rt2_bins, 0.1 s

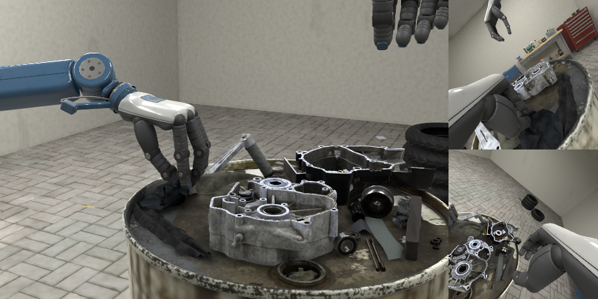R 598 -470 333, 0 0 -100, 100 0 0, 42, tips 21 35 177, 30 99 178, 6 98 178, -18 99 173, -39 103 155. L 665 -109 49, 2 -39 -92, -6 92 -39, 0, tips 19 -49 176, 30 -69 177, 6 -68 177, -18 -70 173, -39 -73 155. Camera -121 -595 366, 86 44 -27, 46 -89 0

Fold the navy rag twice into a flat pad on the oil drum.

0 128 128 128 128 128 128 176 128 128 128 128 128 128 128 128 128 128 128 128 128 128 128 127 129 127 128 128 127 255 128 128 128 128 128 128 128 128 128 128 128 128 128 128 128
